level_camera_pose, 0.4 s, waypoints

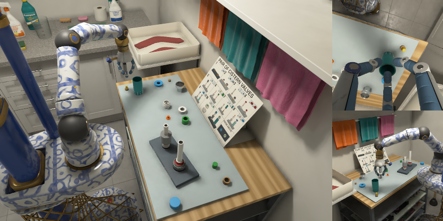R -223 792 1125, 1 100 -2, -8 2 100, 26, tips 0 -21 147, 18 10 146, -18 11 146. Base. Camera 1815, 0 70 72, 100 0 0
R444698531501600498492502600026t500500500i500500500m500500500 B500500500

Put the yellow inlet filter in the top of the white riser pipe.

R439717542501600499480501598027i501500500m499500500
